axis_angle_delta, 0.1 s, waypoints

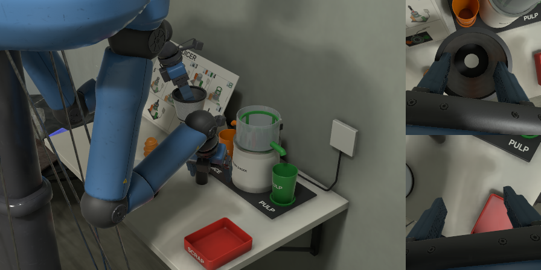R 359 -178 184, 39 17 -91, 39 -92 0, 88. L 509 33 289, 28 -22 -93, -62 -79 0, 67. Base. Camera -670 -1006 1108, 66 55 -52, 64 -77 0

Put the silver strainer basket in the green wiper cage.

right position: 0.0 0.0 0.0
left position: 2.5 -4.1 2.2; rotation: 0.00 0.00 -1.00 5.0; gripper: 7.0
base: 0.0 0.0 0.0
